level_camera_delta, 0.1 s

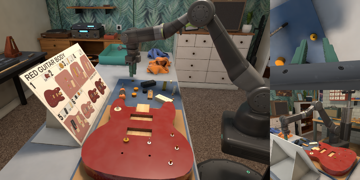R -13 410 988, 0 100 0, 42 0 91, 31. Camera 471, 0 47 88, 100 0 0

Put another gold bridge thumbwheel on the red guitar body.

R500500499500500500500
